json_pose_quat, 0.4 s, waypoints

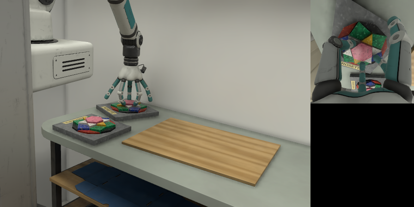R 719 81 55, 0 0 -100, -88 -47 0, 62, tips 0 -39 146, 89 -29 145, 24 32 147, -22 32 146, -96 -32 142. Base. Camera -445 -509 416, 89 36 -27, 39 -92 7
{"arm": {"position": [0.719, 0.081, 0.055], "rotation": [0.000, -0.857, 0.516, -0.001], "gripper": 0.062, "thumb": [0.000, -0.039, 0.146], "index": [0.089, -0.029, 0.145], "middle": [0.024, 0.032, 0.147], "ring": [-0.022, 0.032, 0.146], "little": [-0.096, -0.032, 0.142]}, "base": [0.000, 0.000, 0.000]}

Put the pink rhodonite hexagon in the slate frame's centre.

{"arm": {"position": [0.719, 0.081, 0.087], "gripper": 0.070, "thumb": [0.000, -0.045, 0.146], "index": [0.112, -0.036, 0.131], "middle": [0.026, 0.036, 0.147], "ring": [-0.026, 0.036, 0.146], "little": [-0.109, -0.035, 0.132]}}
